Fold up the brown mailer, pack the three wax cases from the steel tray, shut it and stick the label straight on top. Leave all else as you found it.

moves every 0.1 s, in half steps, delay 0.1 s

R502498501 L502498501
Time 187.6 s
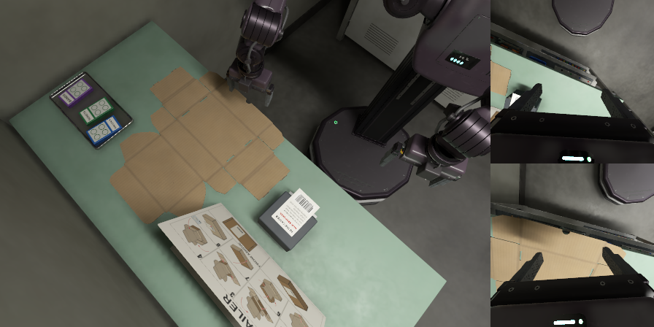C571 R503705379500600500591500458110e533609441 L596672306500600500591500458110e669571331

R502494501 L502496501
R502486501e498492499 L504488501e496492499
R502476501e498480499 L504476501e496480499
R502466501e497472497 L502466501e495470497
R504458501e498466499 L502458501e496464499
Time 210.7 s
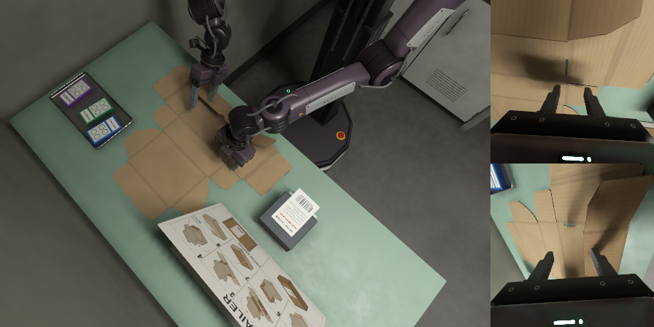C571 R465711376472584454562553559069e455605463 L488717326479597490570508429036e581652369

L516514441500500508500
R504520505 L508520464500500506500
L504514484
L501504496
hold
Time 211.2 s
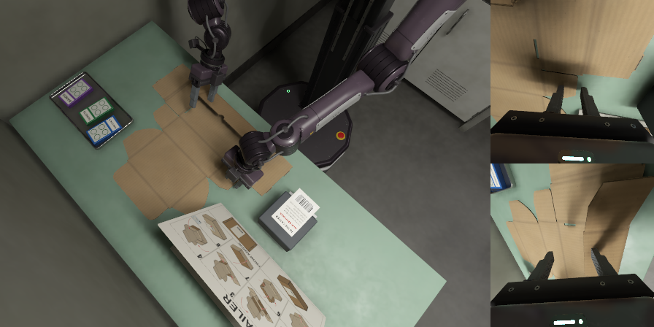C571 R465712376472584454561553559069e455605463 L491721315473596491569512429030e581651366

hold
hold
hold
hold
hold
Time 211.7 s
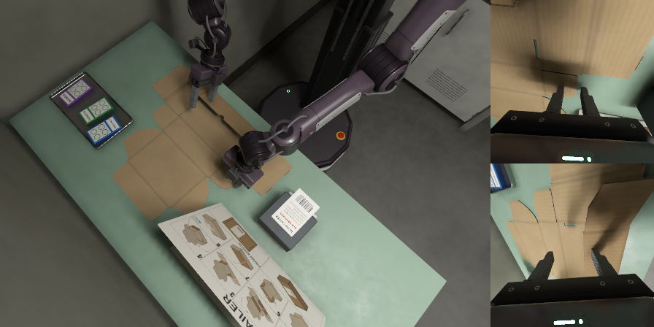C571 R465712376472584453561553559069e455605463 L491721315473596491569512429030e581651366

hold
hold
hold
hold
hold
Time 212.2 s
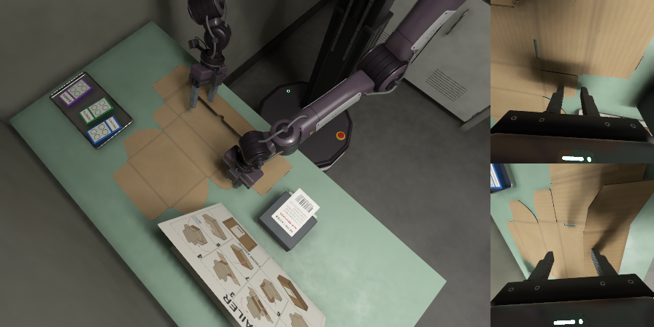C571 R465712376472584453561553559069e455605463 L491721315474596491569512429030e581651366

hold
hold
hold
hold
hold
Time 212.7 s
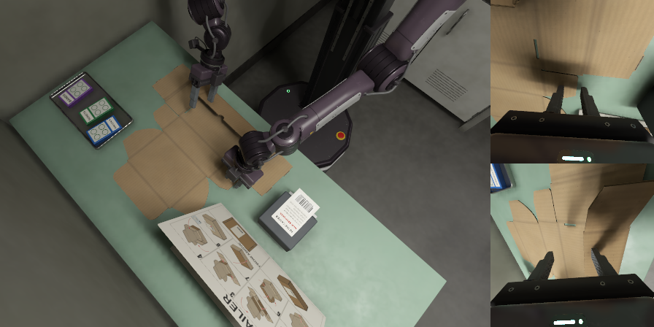C571 R465712376472584453561553559069e455605463 L491721315474596491569512429030e581651366

hold
hold
hold
hold
hold
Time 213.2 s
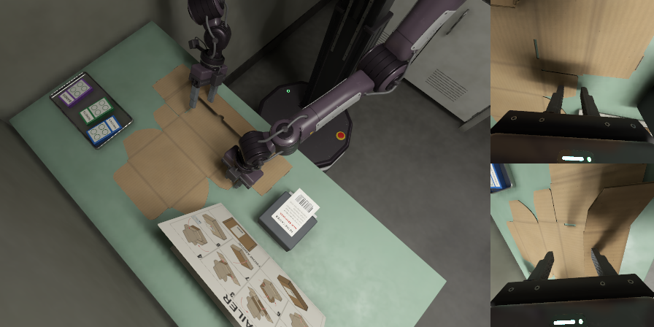C571 R465712376472584453561553559069e455605463 L491721315474596491569512429030e581651366

hold
hold
hold
hold
hold
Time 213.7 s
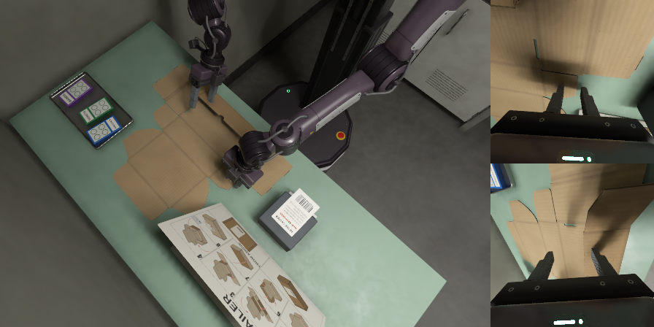C571 R465712376472584453561553559069e455605463 L491721315474596491569512429030e581651366

hold
hold
hold
hold
hold
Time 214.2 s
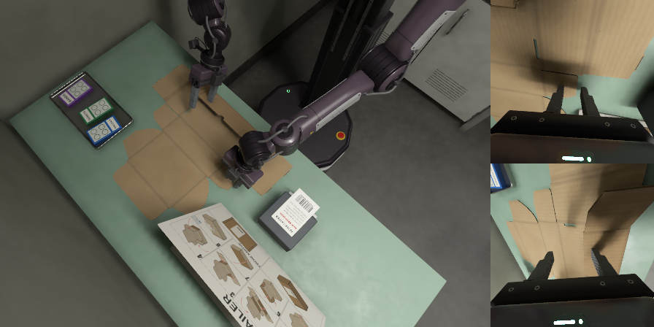C571 R465712376472584453561553559069e455605463 L491721315474596491569512429030e581651366

hold
hold
hold
hold
hold
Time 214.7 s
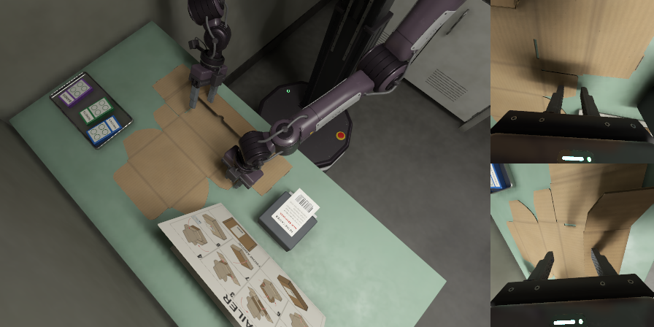C571 R465712376472584453561553558069e455605463 L491721315474596491569512429030e581651366

hold
hold
hold
hold
Le499496490
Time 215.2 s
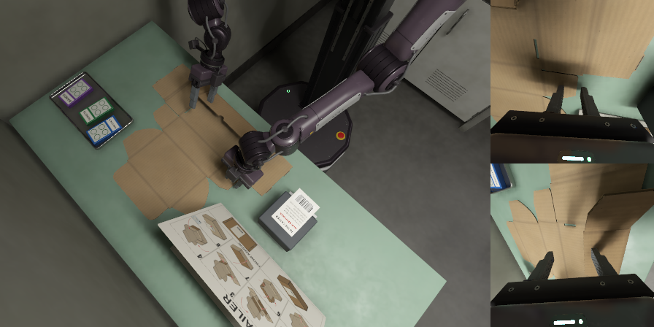C571 R465712376472584453561553558069e455605463 L491721315474596491569512429030e581651366

Le503494480
Le505492474
Le504492470
R506514507 L500502500e502490472
L500510500500500500500e496490480
